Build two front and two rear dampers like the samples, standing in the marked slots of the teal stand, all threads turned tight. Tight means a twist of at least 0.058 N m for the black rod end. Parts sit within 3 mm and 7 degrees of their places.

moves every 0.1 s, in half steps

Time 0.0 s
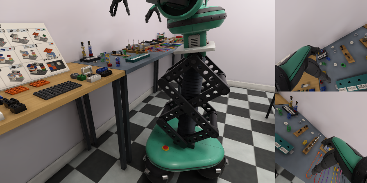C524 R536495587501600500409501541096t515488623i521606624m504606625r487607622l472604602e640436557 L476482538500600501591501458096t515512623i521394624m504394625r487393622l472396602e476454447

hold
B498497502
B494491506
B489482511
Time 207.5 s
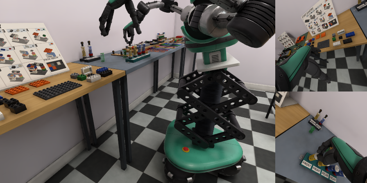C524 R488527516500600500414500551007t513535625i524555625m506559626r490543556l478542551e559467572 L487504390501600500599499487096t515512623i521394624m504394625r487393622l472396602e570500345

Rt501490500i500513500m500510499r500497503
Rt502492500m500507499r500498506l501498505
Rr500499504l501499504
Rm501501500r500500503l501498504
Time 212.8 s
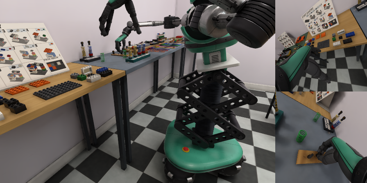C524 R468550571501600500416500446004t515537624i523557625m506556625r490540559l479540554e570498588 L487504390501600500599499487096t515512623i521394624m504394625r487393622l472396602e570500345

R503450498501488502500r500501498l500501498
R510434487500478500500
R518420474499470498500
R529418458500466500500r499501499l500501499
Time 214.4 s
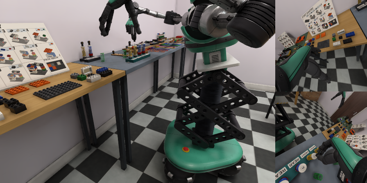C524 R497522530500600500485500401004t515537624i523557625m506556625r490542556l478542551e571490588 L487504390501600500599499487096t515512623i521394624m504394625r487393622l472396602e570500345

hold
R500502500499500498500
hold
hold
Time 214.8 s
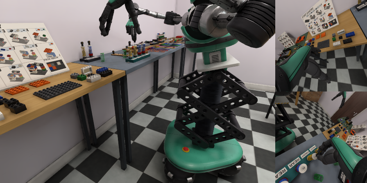C524 R497523530500600500486500401004t515537624i523557625m506556625r490542556l478542551e571491588 L487504390501600500599499487096t515512623i521394624m504394625r487393622l472396602e570500345

R500500500
R501502502
R501506502
R500508500t500508498i500496499r500501499l500500499
R500508500
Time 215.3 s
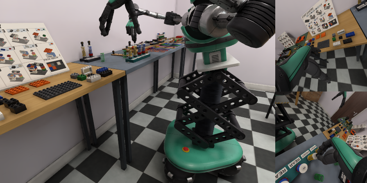C524 R497524530500600500486500401004t515537624i523557625m506556625r490542556l478542551e571491588 L487504390501600500599499487096t515512623i521394624m504394625r487393622l472396602e570500345

R500506500
R500504500498500501500
hold
hold
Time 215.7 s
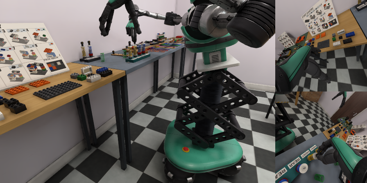C524 R497525530500600499486499401004t515537625i524556625m506556625r490543556l478542551e571492588 L487504390501600500599499487096t515512623i521394624m504394625r487393622l472396602e570500345

hold
R500502500t500510496i499495498m500495497
R500504500500508500500t500511496m500494497
R500504500502546499500i499494498
R501502502500586497500e559484525
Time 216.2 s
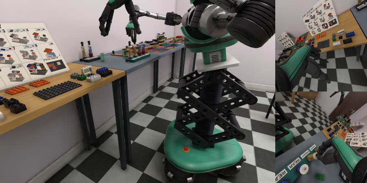C524 R497526530500600500473500404004t515537624i524556625m507556625r490543556l478542551e574492590 L487504390501600500599499487096t515512623i521394624m504394625r487393622l472396602e570500345

R501500502500604500500
R503500500500606500500
R502500499500606500500
R499500498498604501500e509474498
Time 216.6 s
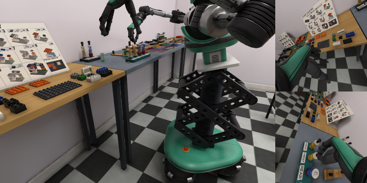C524 R497526530501600500414501448004t515537624i524555625m507556625r490543556l478542551e584488593 L487504390501600500599499487096t515512623i521394624m504394625r487393622l472396602e570500345

R499500498499606498500t502512496
R500500500499610498500
R500500500500612500500e439464469
R500500500502614499500
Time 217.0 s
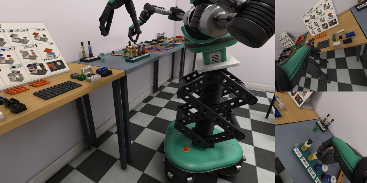C524 R497526530500600498403501523004t515537624i524556625m507556625r490543556l478542551e578481590 L487504390501600500599499487096t515512623i521394624m504394625r487393622l472396602e570500345

R500500500502614499500
R499500498500614497500t501510497i499496499e409468436
R499500498500614497500t501505499i499498499m499497499e421450422
R500500500502612496500t500499500i500501500m500501500e439424413
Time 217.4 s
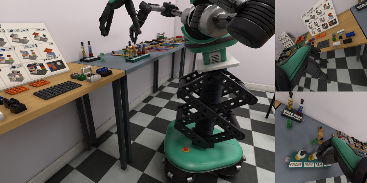C524 R497526530499600498450502587004t515537624i524556625m507556625r490543556l478542551e561474577 L487504390501600500599499487096t515512623i521394624m504394625r487393622l472396602e570500345

R500500500502582496500e463432428
R499498498505536496500t500499500i500502500m501502500
R500500500503476498500t500498500i500503500m500502500e515474496
R500500500500424497500t500496500i500504500m500504500
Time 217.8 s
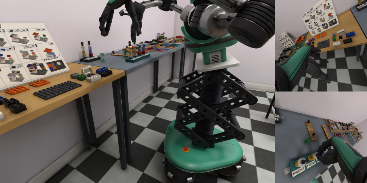C524 R496526530501600500476500597008t515535624i524558625m507558625r490543556l478542550e557464568 L487504390501600500599499487096t515512623i521394624m504394625r487393622l472396602e570500345

R503498500499394498500t500492500i500509500m500509500r500498504l500499503
R504498499500386500500m500507500r500499503
R504498499500386500500m499505500r500498507l501498506
R502500499500386500500r500499504l501499503e582544566
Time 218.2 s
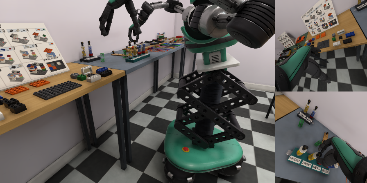C524 R497526530502600501414501552024t514528624i524566625m507566625r490541560l478540554e572468583 L487504390501600500599499487096t515512623i521394624m504394625r487393622l472396602e570500345

R502500499497388500500
R503498500497392500500r500500502l500500502
R501498502498396501500l500500503
R500498503498398501500r500500502l500500502e525532516
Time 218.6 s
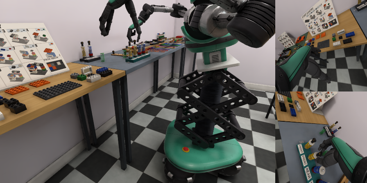C524 R497526529502600501403502476025t514527624i524567625m506567625r490540563l478539558e584478591 L487504390501600500599499487096t515512623i521394624m504394625r487393622l472396602e570500345

R498500501497398500500r500500502l500500502
R498500501497396500500r500500502e476542501
R501500502497392500500l501500501
R501500502499388498500
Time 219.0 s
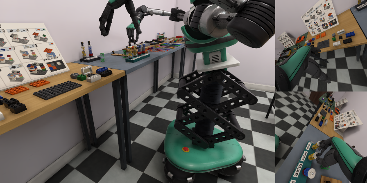C524 R497526530501600501445502416025t514527624i524567625m506567625r490540566l478539559e581485591 L487504390501600500599499487096t515512623i521394624m504394625r487393622l472396602e570500345

R500498500499386498500t501504500i500498500m500497500
R500498500499384498500t501506500i500496500m500495500e413508455
R500500500497394500500
R500498500499436498500t500505500i500496500m500495500
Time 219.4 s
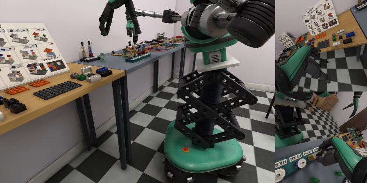C524 R497526530500600500522500402016t515532624i524564625m506563625r490540566l479540560e564488584 L487504390500600500599500487096t515512623i521394624m504394625r487393622l472396602e570500345

R500500500500476497500t500504500i500496500m500495500
Rt500504500i500496500m500495500
Rt500505500i500496500m500495500
Rt500505500i500496500m500495500
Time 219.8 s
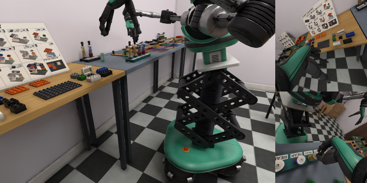C524 R497526530501600500532500405007t515536625i524559625m506557625r490540566l479540560e561488582 L487504390501600500599499487096t515512623i521394624m504394625r487393622l472396602e570500345

Rt499500500i500496500m500499500
Rt500502499i500499500m500499499
R500500500500530500500t500508497i499498499m500497498
R500502500501574502500t501514495i499496498m500494497r500500497l500500497e556494538
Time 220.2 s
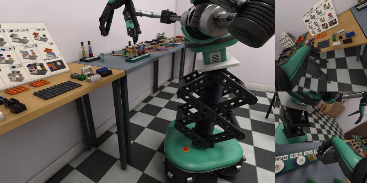C524 R497526530502600500525500403005t515537625i524557625m506557625r490540566l479540560e563488583 L487504390501600500599499487096t515512623i521394624m504394625r487393622l472396602e570500345

R503500500501604502500t502517494i499494497m499492496
R503500500501614502500i499494498r500500497e588486544
R502500499498612501500m499492497r500500497l501500498
R500498497498608501500l501501498
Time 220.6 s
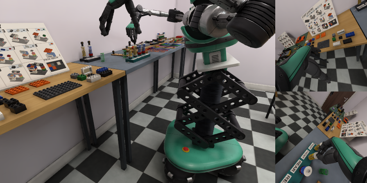C524 R497526530502600501450502413003t515539624i524557625m506556625r490540562l479540556e579486591 L487504390501600500599500487096t515512623i521394624m504394625r487393622l472396602e570500345

R499500498501604502500i498493498r500500497l501501498e543472510
R499500498501602502500r500500497l500500498
R500500497501602502500
R499500498500604500500r500501497l500500498
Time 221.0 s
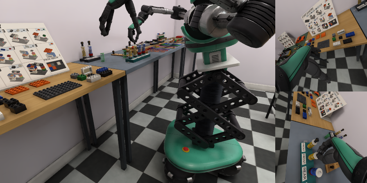C524 R497526529501600501405502470003t515538624i523557625m506556625r491540559l479540554e585480592 L487504390501600500599499487096t515512623i521394624m504394625r487393622l472396602e570500345

R497500500500608500500e458458474
R497500500501612502500
R498500501503614500500t501515495i499493497r499501499l500501499e421452445
R498500501502616499500
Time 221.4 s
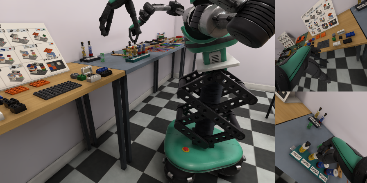C524 R497526530501600500411501546003t515538624i523557625m506556625r490541557l479541552e573472585 L487504390501600500599499487096t515512623i521394624m504394625r487393622l472396602e570500345

R498500501502616499500t501511496i499495498m500494497e414464427
R499500498502616499500t501504499i500499500m500498499r501500500l500499500e423460418
R499500498502608499500t500499500i500501500m500501500e441446412
R502498499502570499500t500499500i500502500m500502500
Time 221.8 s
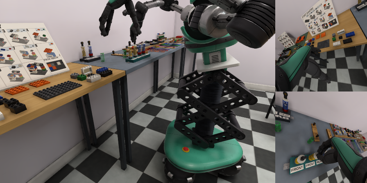C524 R496526530500600500472500596005t515537625i523558625m506557626r491542557l478540552e558463569 L487504390501600500599499487096t515512623i521394624m504394625r487393622l472396602e570500345

R503498500502520499500t500499500i500502500m500502500e493478475
R503502500500460497500t500498499i500503500m500502499
R500498500499414498500t500494500i500506501m500506500r499499502l501500502
R502498499499390498500t500491500i500508500m500508500r500498503l500500503
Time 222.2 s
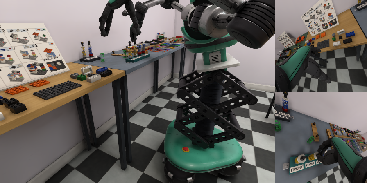C524 R496526530501600500455500589012t515534624i523561625m506560625r491541557l478540552e562461571 L487504390501600500599499487096t515512623i521394624m504394625r487393622l472396602e570500345

R503498500500386500500i500505500r499499506l500499503
R503500500498384501500i500503500r500500504l500499505
R502498499498386501500r500499503e584548567
R503500500498390501500r500500502l501500504
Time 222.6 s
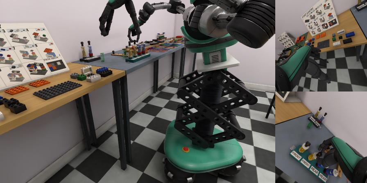C524 R497526529502600500404501528025t515527624i523567626m506567625r490540563l478539558e578470586 L487504390501600500599499487096t515512623i521394624m504394625r487393622l472396602e570500345

R503498500500394500500r500500502
R501500502497396500500
R498498501497398500500r500500502
R498500501497400500500
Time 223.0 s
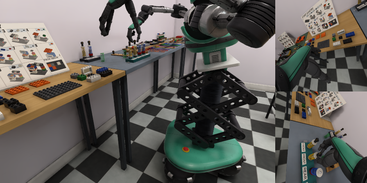C524 R497526529502600501411502455025t515527624i523567626m506567625r490540565l479539560e585479592 L487504390501600500599499487096t515512623i521394624m504394625r487393622l472396602e570500345

R501500502497398500500e469542499
R501500502497394500500
R500500503497390500500
R498498501497388500500t500505500i500495500m500495500
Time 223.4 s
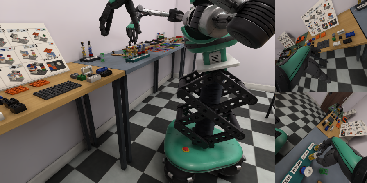C524 R497526530501600501466501406025t515527624i523567626m506567625r490540566l479539560e576486590 L487504390501600500599499487096t515512623i521394624m504394625r487393622l472396602e570500345

R500500500499386498500i500494500e412510454
R500500500500402500500t500505500i500494500m500495500
R500498497500444500500t500505500i500494500m500495500
R502500499t500504500i500494500m500495500
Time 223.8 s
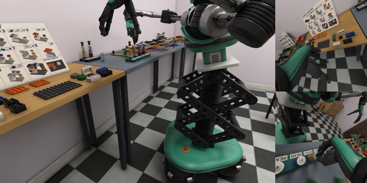C524 R497526530501600500528500404014t515532624i523561626m506561625r490540566l479539560e562488582 L487504390501600500599499487096t515512623i521394624m504394625r487393622l472396602e570500345

R501498502500498500500t500505500i500494500m500495500
Rt500505500i500493500m500495500
Rt500500499i500498499m500495500
R500500500502502499500t500502500i500498499m500499500
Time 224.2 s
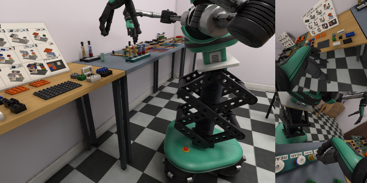C524 R497526530501600500531500405005t515535625i524555627m506555626r490540566l479539560e562488582 L487504390501600500599499487096t515512623i521394624m504394625r487393622l472396602e570500345

R500502500502536499500t501508497i499495498m500498498l500500499
R500500500501582502500t502515496i499492498m500497498r500500497l500500497e563492540
R501500502501608502500t502518494i498490497m500493496
R503500500500614500500r500500497l501500497
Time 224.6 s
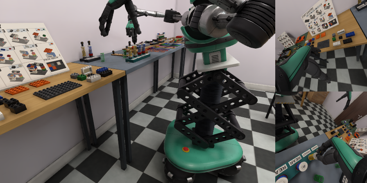C524 R497526530501600501484502401003t514536624i525554626m506556626r491540564l479539557e572487588 L487504390501600500599499487096t515512623i521394624m504394625r487393622l472396602e570500345

R502500499498612501500m499492496r500500497l501501498e573478527
R500500497500608503500l501501498
R500500497500604503500t503516494r500500497l500500498
R500500497500602503500
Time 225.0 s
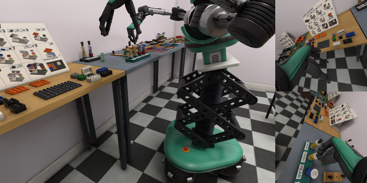C524 R497526530502600501425502434003t514536624i524553626m506555625r491540561l479540555e585482592 L487504390501600500599499487096t515512623i521394624m504394625r487393622l472396602e570500345

R499500498500602500500r500500497l500500498
R499500498500604500500e473462481
R497500500501608502500
R497500500501612502500r499501499l500501498e435450457
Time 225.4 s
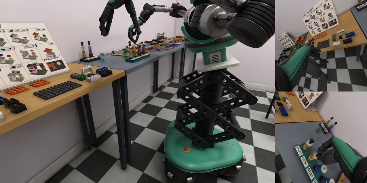C524 R497526530501600500401501512003t514536624i524553626m506555625r491540558l479540553e580475589 L487504390501600500599499487096t515512623i521394624m504394625r487393622l472396602e570500345

R497500500502614499500
R498500501502616499500
R500500500502616499500t503511497i498494498m500495498e414470427
R502500499502614499500t501503499i500499499m500499499l500500501e424466420
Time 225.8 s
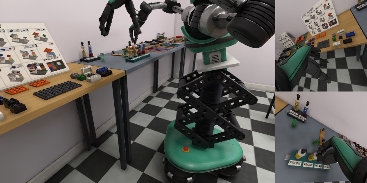C524 R496527530500600499441501581003t514536624i524553626m506555625r490540557l479541551e564468577 L487504390501600500599499487096t515512623i521394624m504394625r487393622l472396602e570500345

R502500499503600498500t500499500i500501500m500501500e444456419
R502498499502560499500t500499500i500502500m500502500e474458442
R502498499502508499500t500498500i500502500m500502500
R502498499499450498500t500498500i500503500m500502500e531490524
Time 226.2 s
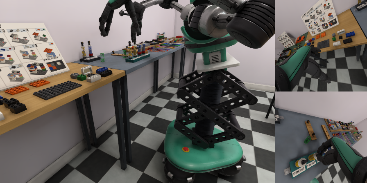C524 R496526530500600500483500599007t514534625i524555626m506558626r490541557l478541552e557460566 L487504390501600500599499487096t515512623i521394624m504394625r487393622l472396602e570500345

R503500500499408498500t500494500i500508500m500506500r500500502l500500501
R503500500499388498500t501492500i499512500m500508500r500499504
R503500500500384500500t501494500i499509500l501497503
R502500499500384500500i500505499r500500506l501498504
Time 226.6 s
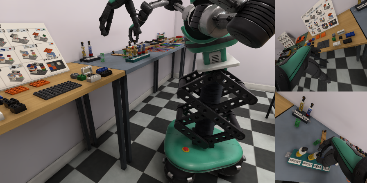C524 R497527530502600500420501560024t515527625i524566626m506565625r490540561l478540554e571464580 L487504390501600500599499487096t515512623i521394624m504394625r487393622l472396602e570500345

R502498499498386501500i500501499r500501504
R503498500498390501500r500501503e570550550
R501500502498394501500r500500502l500500502
R501500502497398500500t500501500
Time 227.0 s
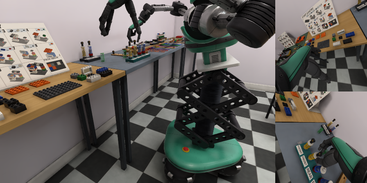C524 R497526529501600501401502485026t515526625i524567625m506566625r490540565l479539557e584475590 L487504390501600500599500487096t515512623i521394624m504394625r487393622l472396602e570500345

R501500502497402500500r500500501l500500502
R498498501497402500500
R498498501497398500500e466544498
R501500502497394500500
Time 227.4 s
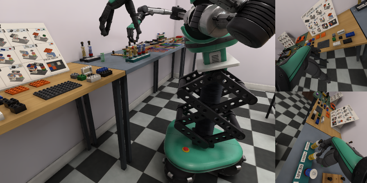C524 R497526530501600501435502424025t515527625i524567625m506566625r490540566l478539559e582483592 L487504390501600500599500487096t515512623i521394624m504394625r487393622l472396602e570500345

R501502502497390500500
R500500500500386500500t500506500i500496500m500495500
R498500501500384500500e411508452
R500500500499406498500i500496500m500495500
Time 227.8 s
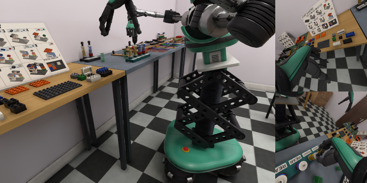C524 R497526530500600500510500401017t515531625i524564625m506563626r490540566l478539559e567488585 L487504390501600500599499487096t515512623i521394624m504394625r487393622l472396602e570500345

R500498500499448498500t500505500i500496500m500495500
Rt500505500i500496500m500495500
Rt500505500i500496500m500495500
Rt500505500i500496500m500495500
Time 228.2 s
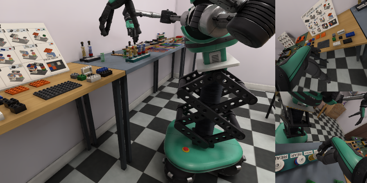C524 R497526530501600500533499406007t515536625i524560625m506558626r490540566l478539559e561488582 L487504390501600500599499487096t515512623i521394624m504394625r487393622l472396602e570500345

Rt500500499i500496500m500499499
R500500500500506500500t500500499i500495500
R500502500503542500500t500502499i500498500m500498499
R500500500503586500500t501509498i499499499m500496499r500500499e567492542
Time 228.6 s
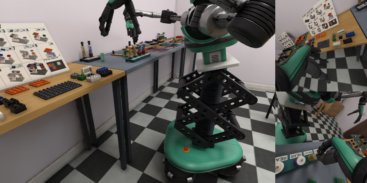C524 R497526530501600500528500404006t515535624i524556626m506557625r490540566l478539559e564488583 L487504390501600500599499487096t515512623i521394624m504394625r487393622l472396602e570500345

R503500500500610500500t502515496i499498499m500493498r500500497l501501498
R503500500498614501500t502518494i499495497m500491496
R500500497500612503500i499493498r500500497l501501497e573478527
R500500497501608502500t501515495i498493497r500500497
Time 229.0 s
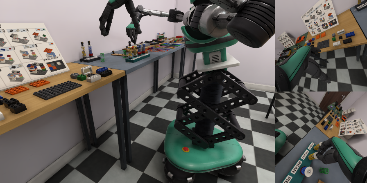C524 R497527530501600501446502416003t515539624i524557625m507556626r490540563l479540557e580485591 L487504390501600500599499487096t515512623i521394624m504394625r487393622l472396602e570500345

R500498497498604501500l500500498
R500500497498600501500m499491496r500500497l500500498
R500500497501600502500e496468491
R499500498501602502500r500501497l500501498
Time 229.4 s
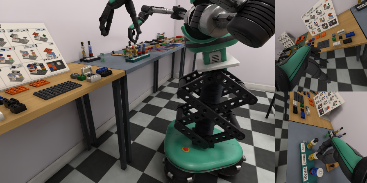C524 R497527530502600500403502474003t515538624i523557625m507556626r490540560l479540554e585479592 L487504390501600500599499487096t515512623i521394624m504394625r487393622l472396602e570500345

R499500498501606502500e455454471
R499500498502610499500r500501498l500501498
R497500500502614499500
R497500500503616500500r500501498l500501498e412456431
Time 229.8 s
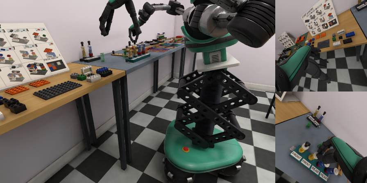C524 R497527530501600499413502550003t515538624i523557625m507556626r490541558l478541552e573471584 L487504390500600500599500487096t515512623i521394624m504394625r487393622l472396602e570500345

R498500501503616500500t501510497i500496499m499494497r500501499l500500499
R500500500503616498500t500502500i500499500m500499500r500500501l500500501e422470421
R502500499502602499500t500499500i500501500m500501500e444458419
R502498499502560499500t500499500i499501500m500502500e474458442
